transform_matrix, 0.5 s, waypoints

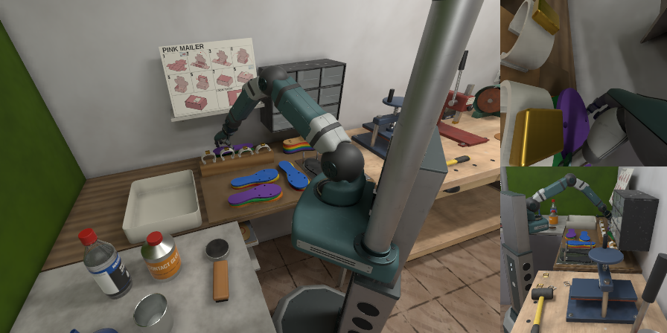R 693 -304 977, 0 -34 -94, 100 -3 1, 60, tips 14 -5 125, 15 95 126, 6 45 63. Base. Camera -8 611 1581, 44 -72 -54, -87 -48 -6
matrix: 0.026 1.000 -0.003 0.693 0.942 -0.026 -0.335 -0.304 -0.335 0.006 -0.942 0.977; gripper: 0.060; thumb: 0.014 -0.005 0.125; index: 0.015 0.095 0.126; middle: 0.006 0.045 0.063
base: 0.000 0.000 0.000

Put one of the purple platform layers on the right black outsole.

matrix: 0.092 0.995 -0.029 0.633 0.949 -0.096 -0.301 -0.302 -0.302 0.000 -0.953 1.053; gripper: 0.043; thumb: 0.014 0.007 0.126; index: 0.015 0.086 0.127
